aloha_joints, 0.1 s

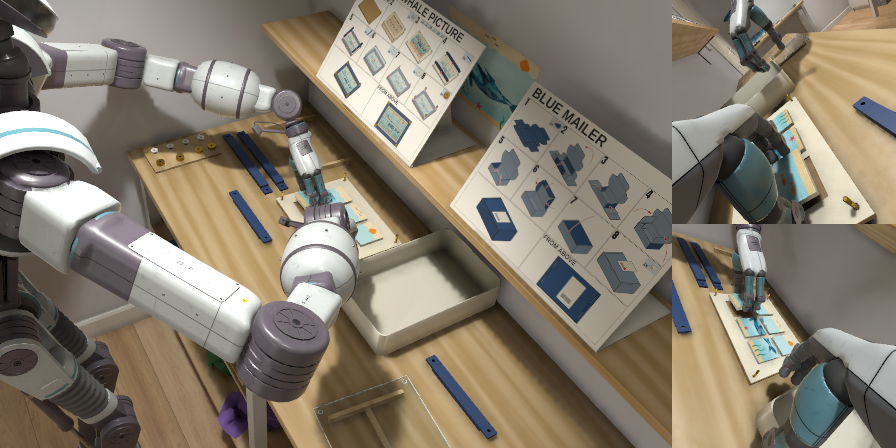R joints 81 60 -94 113 54 -41 30, 621 -193 134, -1 0 -100, 81 58 -1, 77, tips 22 9 153, 34 107 155, 9 106 155. L joints 67 39 -72 77 105 -54 -75, 724 119 61, 12 -11 -99, 3 99 -11, 65, tips 21 -14 153, 33 -99 154, 9 -100 155. Torso joints 548. Base. Camera -12 -1177 1342, 39 62 -68, 87 -50 5
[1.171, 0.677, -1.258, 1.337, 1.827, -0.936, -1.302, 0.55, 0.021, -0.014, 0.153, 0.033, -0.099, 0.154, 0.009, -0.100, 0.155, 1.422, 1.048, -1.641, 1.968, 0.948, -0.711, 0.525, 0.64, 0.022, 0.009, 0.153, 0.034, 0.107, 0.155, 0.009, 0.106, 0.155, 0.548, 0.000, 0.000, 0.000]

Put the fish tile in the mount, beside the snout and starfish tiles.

[1.161, 0.674, -1.254, 1.330, 1.832, -0.930, -1.303, 0.42, 0.022, -0.027, 0.152, 0.033, -0.093, 0.154, 0.009, -0.093, 0.154, 1.422, 1.047, -1.641, 1.968, 0.948, -0.711, 0.525, 0.64, 0.022, 0.009, 0.153, 0.033, 0.107, 0.155, 0.009, 0.106, 0.155, 0.548, 0.000, 0.000, 0.000]
